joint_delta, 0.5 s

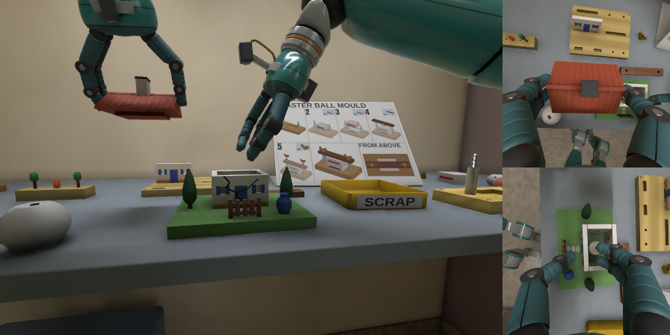R joints 106 32 -42 91 88 -93 53, 497 92 117, -6 46 -89, 91 39 14, 30, tips 0 -24 146, 12 23 147, -12 23 147. L joints 123 92 -60 129 -89 98 -1, 477 271 198, 45 14 -88, 38 -92 6, 102, tips 0 61 146, 12 -58 147, -12 -59 147. Torso joints 339. Base. Camera 179 21 122, 97 22 -11, 22 -98 0

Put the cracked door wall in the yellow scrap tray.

R495492494500491508502495t500504500i500497500m500497500 L500506503498503502494485t500474501i500522501m500520501
